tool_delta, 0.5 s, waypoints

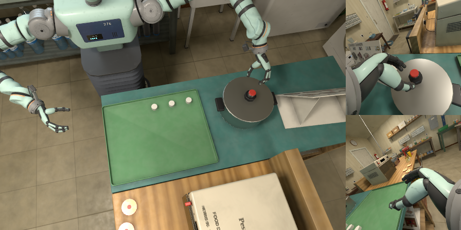R -413 899 359, 96 27 8, 8 1 -100, 66, tips 13 0 104, 18 78 106, 3 79 105. L 382 853 540, -26 91 -32, -80 -2 60, 45, tips 12 -10 105, 18 -68 105, 4 -68 105. Base. Camera 1085, 3 92 39, 100 -3 0

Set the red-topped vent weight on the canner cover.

R500499500500500500499t500500500i500501500m500500500 L447567467499500501500t500500500i500500500 B500500500
